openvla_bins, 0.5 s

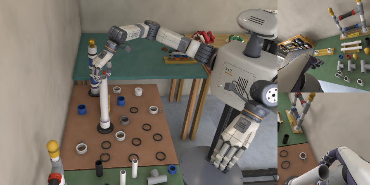R -176 -68 1185, -5 80 60, -74 37 -57, 33, tips 15 21 124, 24 69 125, 6 69 125, -10 43 56, -22 42 51. L 273 188 766, -5 79 61, 73 -38 56, 96, tips 15 12 123, 21 -106 124, 4 -106 125, -13 -107 122, -28 -104 102. Camera 1015, 5 -79 -61

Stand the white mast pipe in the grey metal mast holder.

128 136 134 128 128 128 91 126 105 134 130 141 131 128 140 132 128 128 128 128 128 128 128 128 128 128 128 128 255 128 128 128 128 128 128 128 128 128 128 128 128 128 128 128
